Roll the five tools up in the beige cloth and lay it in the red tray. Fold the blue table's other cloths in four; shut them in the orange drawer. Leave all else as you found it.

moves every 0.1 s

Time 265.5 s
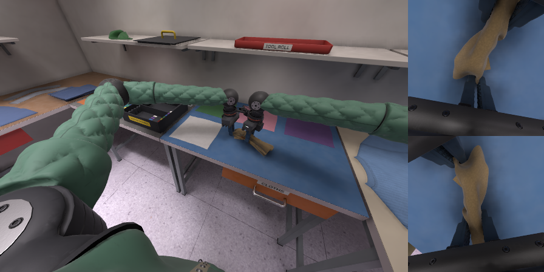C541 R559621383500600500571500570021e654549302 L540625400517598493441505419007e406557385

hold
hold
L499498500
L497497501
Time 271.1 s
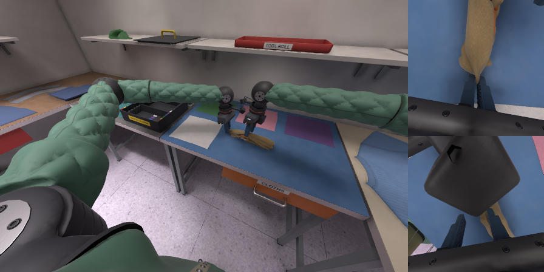C541 R556611383494600505568501573041e656545300 L535624403517598493441505419007e402555384

R485504500507493509500
R484505499507493509488
R484505500508492510500
R484505500508492510490
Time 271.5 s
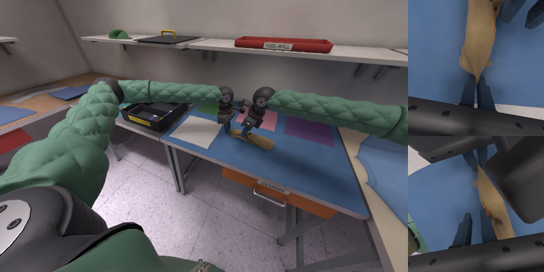C541 R550613384480597513559501580016e659552297 L535624403518598493441505419007e402555384

R485504499507493510500e505521494
R486506499507493509495
R489508502506495507500
R493512504503497504500
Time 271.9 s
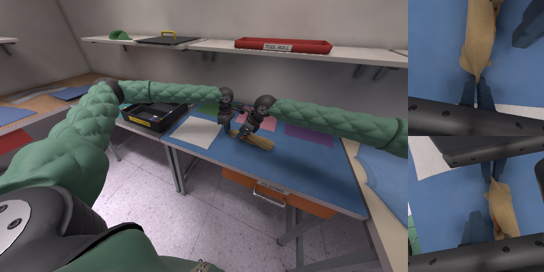C541 R544617385467592520551500586000e660560295 L535625403517598493441505419007e402556384

R497513507
R500513509
R502510510
R504506510
